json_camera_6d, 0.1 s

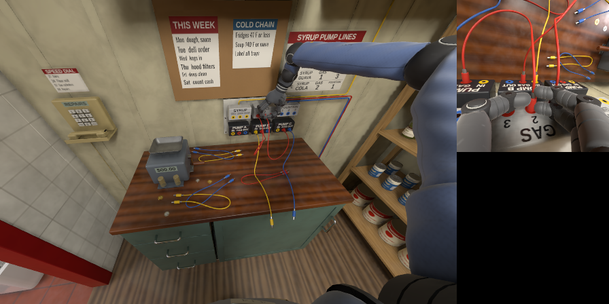R 228 -213 936, -28 66 70, -95 -7 -31, 4, tips 0 -15 159, 15 11 159, -15 13 161. Base. Camera 1606, 0 -76 -65
{"arm": {"position": [0.228, -0.213, 0.936], "rotation": [0.149, 0.752, -0.642, -0.949, -0.074, -0.308], "gripper": 0.004, "thumb": [0.000, -0.015, 0.159], "index": [0.015, 0.011, 0.159], "middle": [-0.015, 0.013, 0.161]}, "base": [0.000, 0.000, 0.000]}

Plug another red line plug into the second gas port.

{"arm": {"position": [0.228, -0.213, 0.936], "rotation": [0.149, 0.752, -0.642, -0.949, -0.075, -0.308], "gripper": 0.006, "thumb": [0.000, -0.018, 0.158], "index": [0.015, 0.017, 0.159], "middle": [-0.015, 0.017, 0.160]}, "base": [0.000, 0.000, 0.000]}
